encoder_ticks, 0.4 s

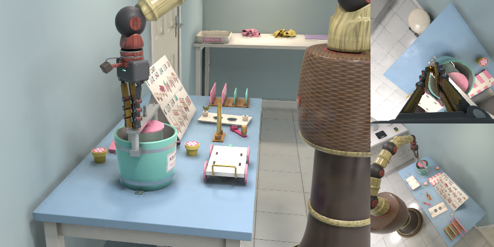R joints -29 64 10 45 0 61 168, 746 402 242, 0 0 -100, 67 -75 0, 13. Torso joints 399. Base. Camera 542 1639 662, 4 -94 -33, -100 -5 0
1714,2780,2159,2556,2047,2740,3955,13,399,0,0,2048

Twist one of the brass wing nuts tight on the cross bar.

1714,2782,2156,2552,2047,2746,3918,38,400,0,0,2048
